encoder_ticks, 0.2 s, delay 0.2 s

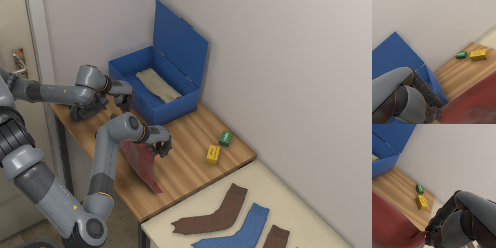R joints 15 55 -39 128 13 -73 62, 530 -185 1007, 12 0 -99, 99 -1 12, 0, tips 16 36 124, 24 50 125, 6 51 126, -13 47 121. L joints 20 20 -45 116 -7 -89 56, 532 42 1007, 11 -1 -99, -99 -5 -11, 0, tips 15 -40 124, 24 -52 125, 6 -50 124, -13 -47 121. Torso joints 761. Base. Camera -69 -1134 2242, 42 57 -70, 84 -54 7
2218,2671,1604,3508,2197,1219,2751,0,16,36,124,24,50,125,6,51,126,-13,47,121,2278,2280,1532,3366,1974,1040,2691,0,15,-40,124,24,-52,125,6,-50,124,-13,-47,121,761,0,0,2048

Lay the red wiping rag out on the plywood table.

2154,2679,1586,3531,2139,1238,2772,0,20,68,110,23,31,115,6,41,120,-13,47,121,2222,2288,1497,3386,1923,1044,2723,0,21,-70,110,22,-32,116,6,-44,121,-12,-47,121,761,0,0,2048
